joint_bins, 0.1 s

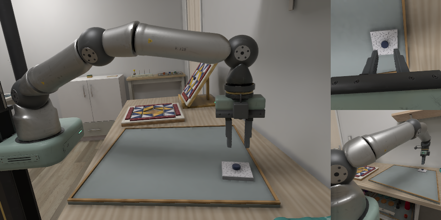R joints 33 64 29 42 -26 79 -89, 693 -282 96, 0 0 -100, 97 -25 0, 32. Torso joints 471. Base. Camera 502 -781 337, 2 96 -27, 100 -4 -7

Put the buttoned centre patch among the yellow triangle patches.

129 129 127 135 128 120 129 74 128 128 128 128
